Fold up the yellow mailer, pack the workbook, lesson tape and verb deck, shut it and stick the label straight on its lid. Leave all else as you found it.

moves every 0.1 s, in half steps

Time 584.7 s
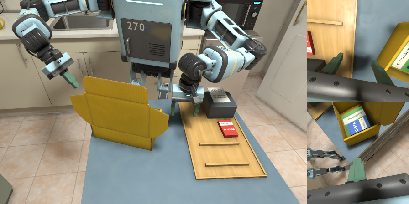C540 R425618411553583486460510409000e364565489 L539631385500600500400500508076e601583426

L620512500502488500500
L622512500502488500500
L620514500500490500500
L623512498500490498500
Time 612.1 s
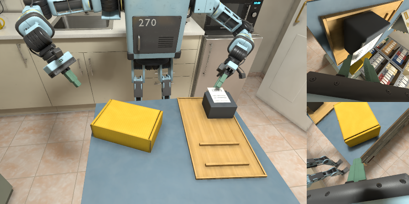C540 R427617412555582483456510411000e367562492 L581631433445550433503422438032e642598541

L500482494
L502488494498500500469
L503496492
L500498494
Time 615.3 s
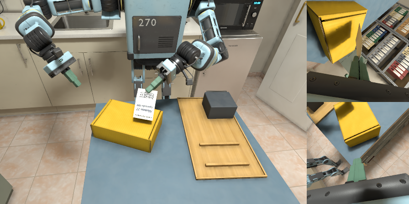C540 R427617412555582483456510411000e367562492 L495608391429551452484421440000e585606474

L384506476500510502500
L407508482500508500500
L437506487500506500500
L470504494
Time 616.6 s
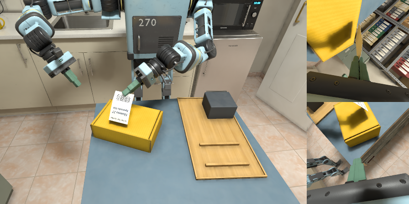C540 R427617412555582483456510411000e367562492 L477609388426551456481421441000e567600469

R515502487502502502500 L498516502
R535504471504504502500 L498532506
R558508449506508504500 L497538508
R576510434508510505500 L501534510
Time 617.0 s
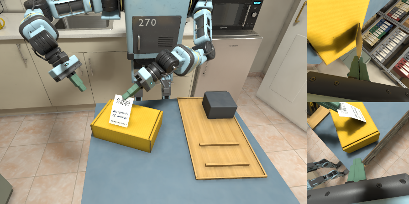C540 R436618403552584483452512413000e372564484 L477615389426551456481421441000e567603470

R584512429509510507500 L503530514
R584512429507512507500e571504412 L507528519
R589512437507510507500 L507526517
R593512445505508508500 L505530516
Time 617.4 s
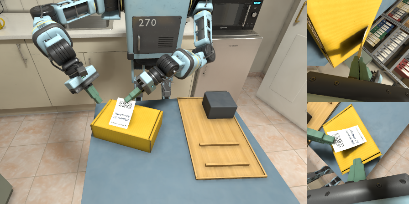C540 R455621389547587486446516418000e387566464 L478622393426551456481421441000e569608473

R596516454505506508500 L503528512e509514513
R589520461505506508500 L503530510e509512511
R562536477 L502528506e505510508
R531548490500502504500 L502524504e501510508
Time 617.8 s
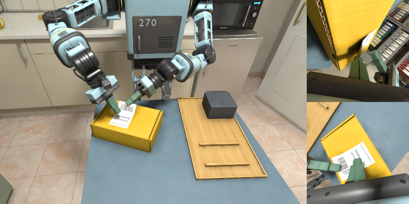C540 R471627382542590487442516420000e404567452 L479628395426551456481421441000e570611476

R508534499 L500514502500498500500e502506506
R502510500
hold
hold
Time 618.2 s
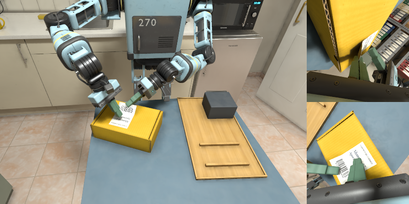C540 R472630382541590487442515420000e406569452 L478629395426551456482421441000e570611476

hold
hold
R498518500 L500500500
R500532500 L500500500500500500510
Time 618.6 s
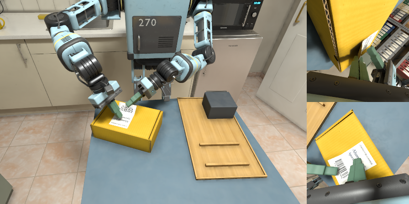C540 R472633382541590487442515420000e406570452 L478629395426551456482421441000e570611476

R500526500 L500500500500500500509
L502496504
L508484525
L515474543
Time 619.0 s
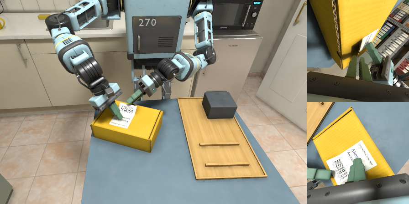C540 R472634382542590487442515420000e406571452 L480627399426551456482421441008e572612477

L516464547
L513462539
L506474521
L502492506
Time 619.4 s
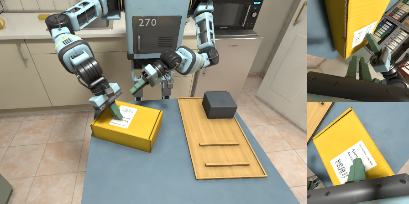C540 R472634382542590486442515420000e406571452 L482621406426551456482421441008e577615480

hold
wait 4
L498500498
hold
hold
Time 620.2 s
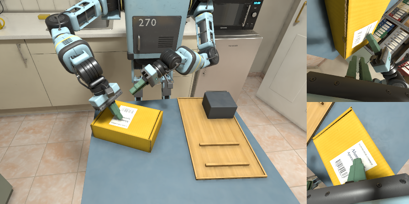C540 R472634382542590486442515420000e406571452 L482621406426551456482421441008e577615480

L500500498
hold
R500498502 L508496495500500500505
R501482508 L525492490
R508476525 L551486484500500500514
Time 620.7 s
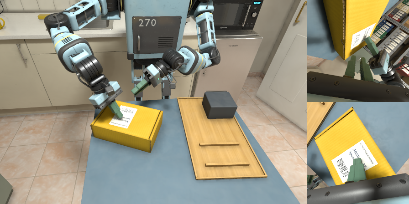C540 R472631383541590486442515420000e405571452 L486619404426551456482421441020e579614480

R514480545e473482512 L576478478
R517496558 L590474473500500500511
R516504551 L595472472e564474497
R511514537 L582478475500502500504e554474498
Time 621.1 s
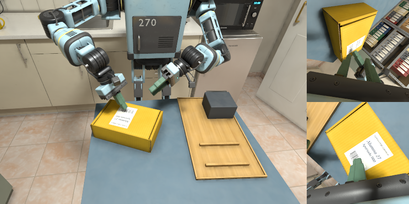C540 R476631394541590486442514420000e400568455 L505614398426551455482421441040e591610479

R505524518 L560484479
R502522506 L533492489
L512498497
hold
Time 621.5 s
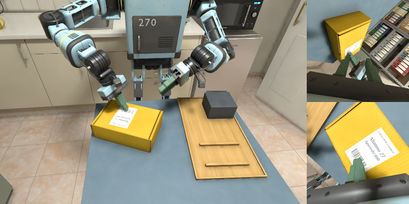C540 R476633395542590486442515420000e399570456 L511612396426550456481421441040e596608479

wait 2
L500500498
R500494500
R500474500
R481456507498498498510
R448452518496496496509
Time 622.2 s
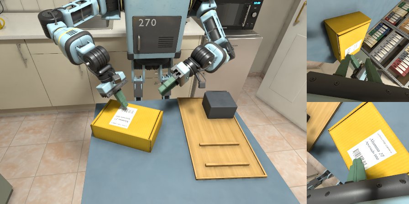C540 R475628396542590486442514420006e397568457 L512612396426550456481421441040e596608479

R418462525495494494511
R399474530493490491500e422486568
R393482533493490491515
R393480533493490491500
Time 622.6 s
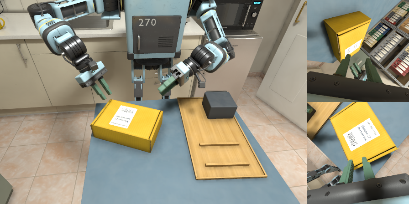C540 R454621402548586484448513416027e381565471 L511611396426550456481421441040e596607479

R393482535493490493509
R393482533493490493500
R407484529495492494504
R432488521496494496500
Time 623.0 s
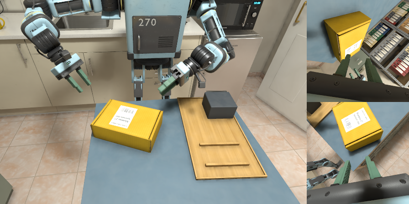C540 R430617411554583483455510411040e368562491 L511612396426550456481421441040e596608479

R461494513498496498500
R484498505
hold
hold
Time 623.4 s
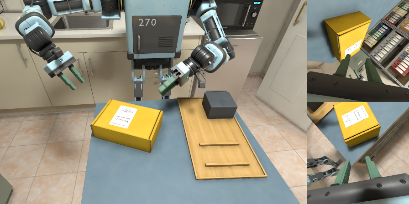C540 R427617412554582483456510411040e368562492 L512612396426550456481421441040e596608479

hold
hold
hold
hold
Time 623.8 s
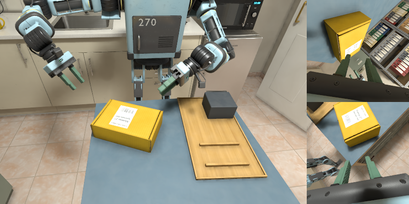C540 R427617412554582483456510411040e368562492 L511612396426551456481421441040e596608479

hold
hold
hold
hold
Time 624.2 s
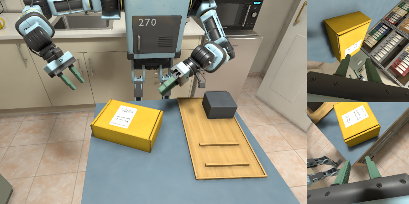C540 R427617412554582483456510411040e368562492 L511612396426551456481421441040e596608479

done
